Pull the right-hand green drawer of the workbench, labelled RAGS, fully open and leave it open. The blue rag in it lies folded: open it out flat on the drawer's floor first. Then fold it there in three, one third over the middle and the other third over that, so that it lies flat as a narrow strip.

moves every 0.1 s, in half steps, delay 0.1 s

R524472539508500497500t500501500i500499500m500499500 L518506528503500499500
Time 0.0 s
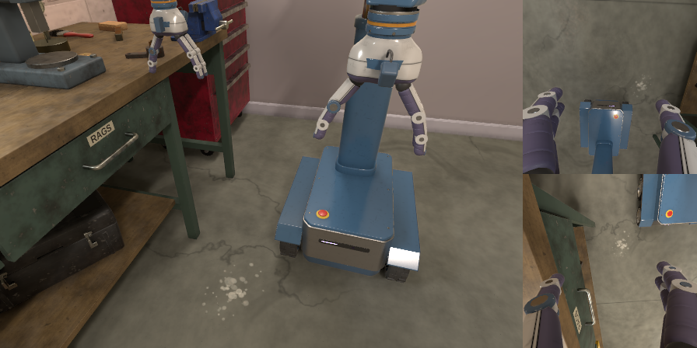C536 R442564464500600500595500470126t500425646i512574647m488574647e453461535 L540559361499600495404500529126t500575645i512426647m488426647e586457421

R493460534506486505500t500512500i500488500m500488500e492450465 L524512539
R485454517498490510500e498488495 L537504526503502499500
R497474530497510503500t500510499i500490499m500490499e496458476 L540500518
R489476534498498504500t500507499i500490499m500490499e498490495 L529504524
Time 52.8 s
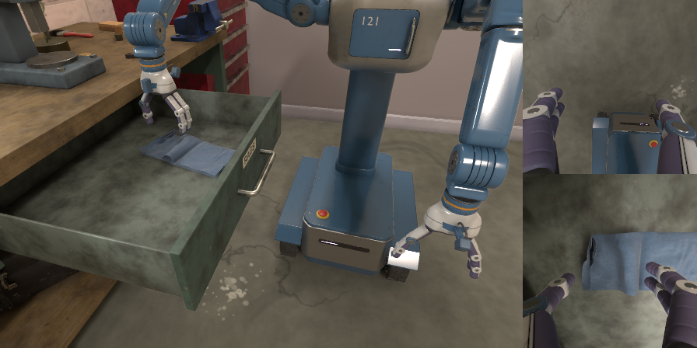C536 R434594446500600501591501459100t500441646i512558646m488558646e456506522 L587636362498600495405499530126t500575645i512426647m488426647e606510412

R525476494500492500500
R524476496500492500500
R525478494500492500500
R523476493499492497500
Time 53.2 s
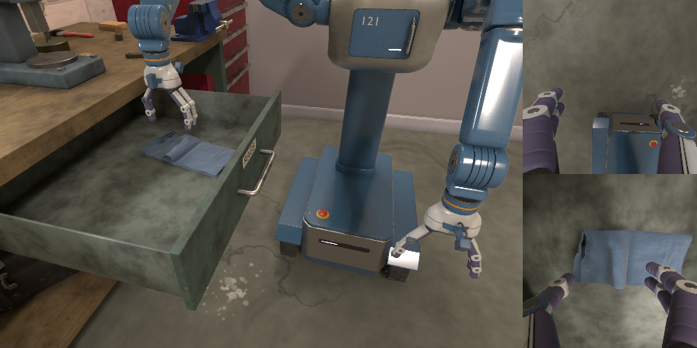C536 R438590442499600501593501465100t500441646i512558646m488558646e459500518 L587636362498600495405499530126t500575645i512426647m488426647e606510412

R522476495501492498500
R523476493500494500500
R523478493500494500500
R523478493498492499500
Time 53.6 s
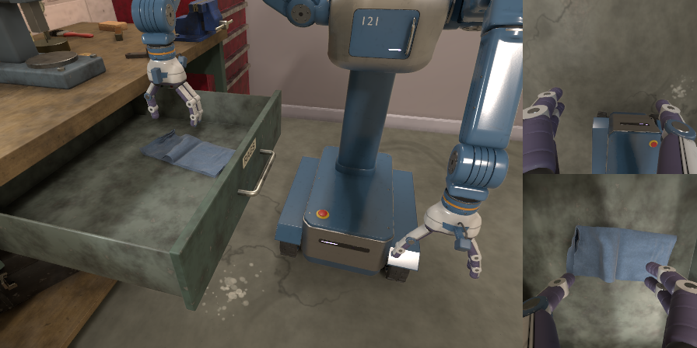C536 R443585439499600501595501469100t500441646i512558646m488558646e462493514 L587636362498600495405499530126t500575645i512426647m488426647e606510412

R517484497
R509490504
R503496508501500498500
hold
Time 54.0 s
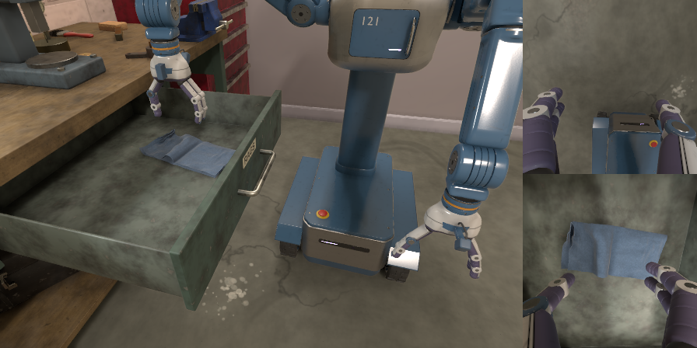C536 R446583437499600500596501473100t500441646i512558646m488558646e464490512 L587636362498600495405499530126t500575645i512426647m488426647e606510412

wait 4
R499498511
hold
hold
hold
R499506513500504500500t500513500i500488500m500487500
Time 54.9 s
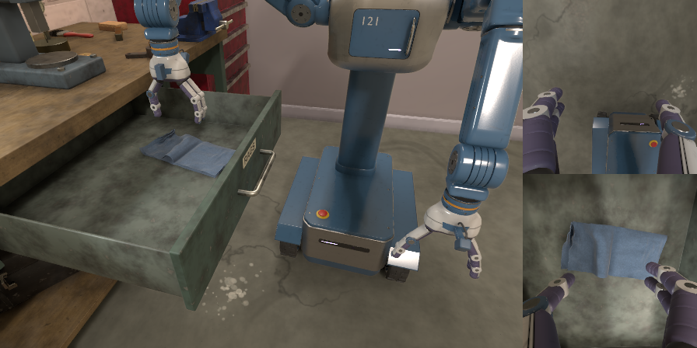C536 R445583437500600500596500473100t500441646i512558646m488558646e464490512 L587636362498600495405499530126t500575645i512426647m488426647e606510412

R498516514500506500500
R496522518500508500500i500488500m500488500
R496522518502508501500t500504500i500488500m500488500
R496526518502508501500t500503500i500488500m500488500
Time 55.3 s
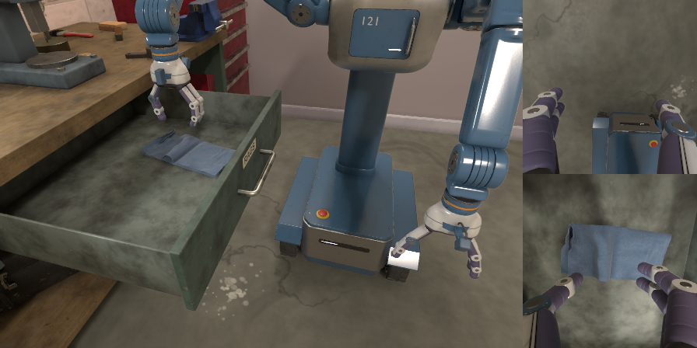C536 R444587438499600500595501468073t500453646i512544646m488543646e463492512 L587636362498600495405499530126t500575645i512426647m488426647e606510412

R495530520502510501500t500505500i500488500m500488500
R493534521500512500500t500507500i500495500m500495500
R493532521499512502500t500510500i500495500m500496500
R494532522501510503500t500502500
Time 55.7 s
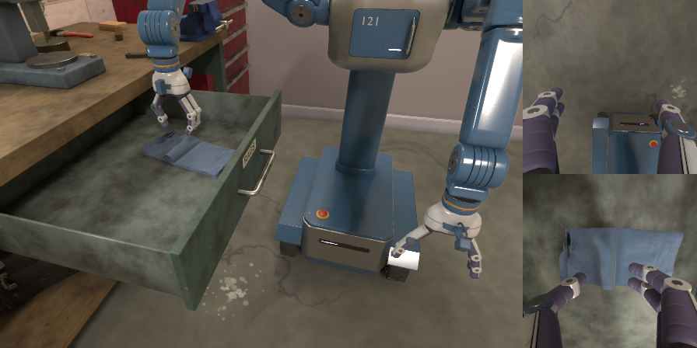C536 R443595440499600501592501461055t500461646i512534647m488533646e460496512 L587636362498600495405499530126t500575645i512426647m488426647e606510412

R497528521502510501500t500513498i500487498m500487498
R498524519500508500500t500505500i500499500m500499500
R496520518500508500500t500502500i500501500m500501500
R496516518502506501500t500499501m500505501
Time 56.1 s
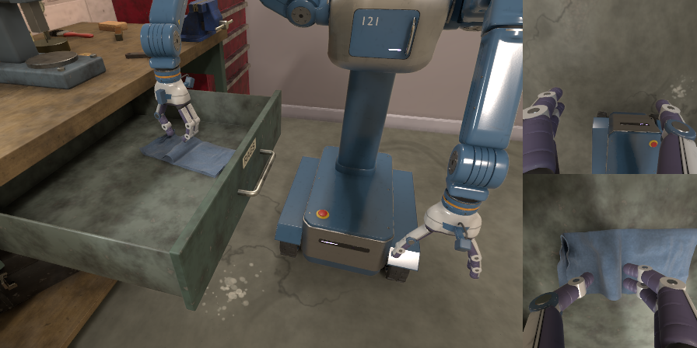C536 R442601441498600501590502456044t500468645i512529646m488529646e459499512 L587636362498600495405499530126t500575645i512426647m488426647e606510412

R497516516502506501500
R500520513t500501500
R500526513500502500500
R501526512
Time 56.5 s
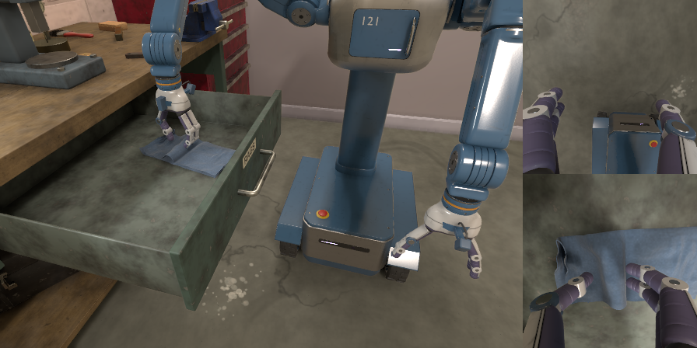C536 R441605442498600502589503454046t500468646i512530646m488531647e458500511 L587636362498600495405499530126t500575645i512426647m488426647e606510412

R501524512
R502514510
hold
hold
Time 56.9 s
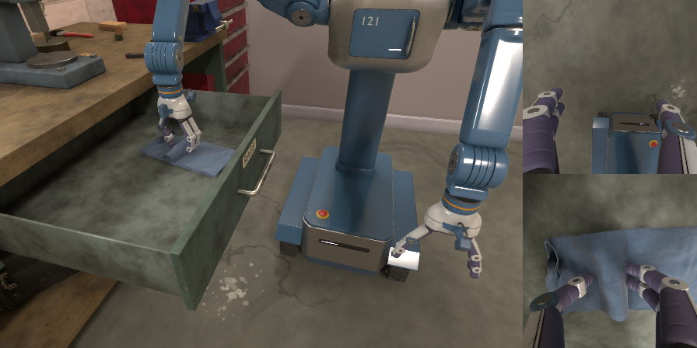C536 R441609442498600501589503454045t500468646i512530646m488530646e458501508 L587636362498600495405499530126t500575645i512426647m488426647e606510412

Ri500501501
Rt500494500i500508501m500507501
R498500514t500482500i500522500m500522500
R495500515t500471500i500539498m500538498
R494500517t500465499i500551493m500551493
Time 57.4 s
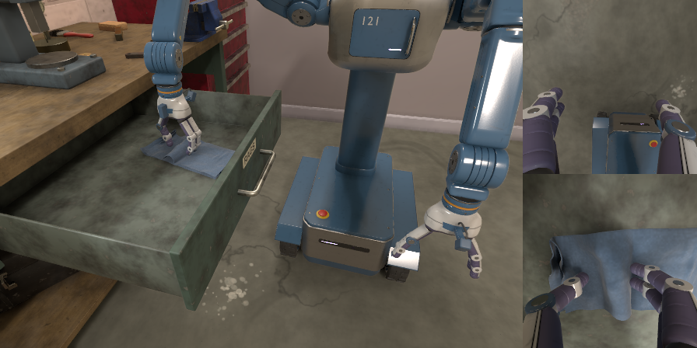C536 R441609442498600501589502454068t500456646i512542647m488542647e458502508 L587636362498600495405499530126t500575645i512426647m488426647e606510412

R495500515t500473499i500541492m500541492
R493498515t500479497i500530489m500530489
R494496517t500492499i500499502m500499502
R494494517t500499500i500487507m500486507
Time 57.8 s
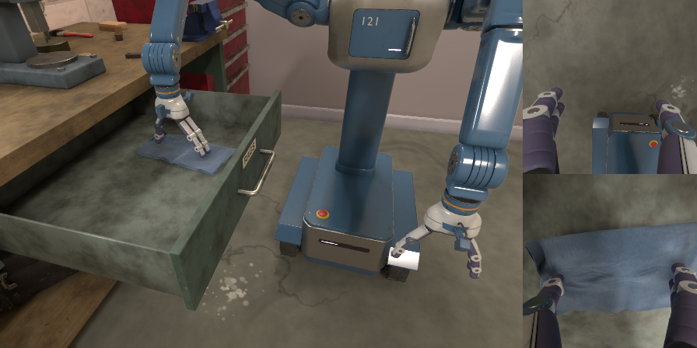C536 R439610443498600501589502454126t500424645i512591638m488592638e458503509 L587636362498600496405499530126t500575645i512426647m488426647e606510412

R494494517t500502501i500484508m500484508
R493496515
R495496515i500495502m500495502
R494498517i500496501m500496501
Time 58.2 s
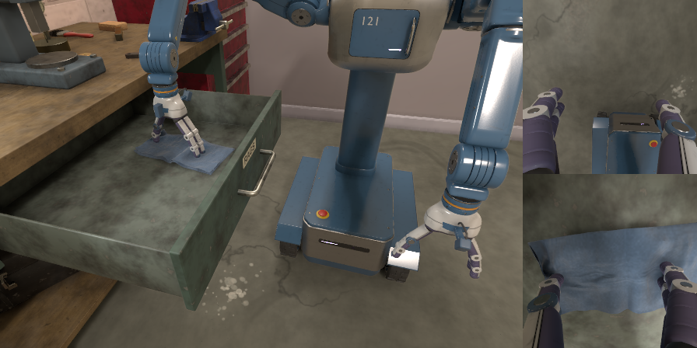C536 R438609444498600501589502454126t500425646i512577646m488577646e457504511 L587636362498600495405499530126t500575645i512426647m488426647e606510412

R492498516500500500500i500496501m500496501
R492498516i500496501
R494498517
R494496517m500498501
